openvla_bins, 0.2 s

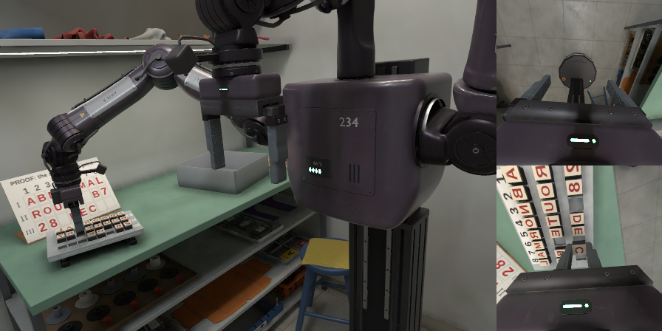R -468 164 916, 8 96 28, 53 20 -83, 26. L -4 1 458, 9 96 27, -69 -14 71, 110. Base. Camera 469, -8 -96 -27

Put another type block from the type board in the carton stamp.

128 131 128 128 128 128 45 128 128 128 128 128 128 255 128 128 128
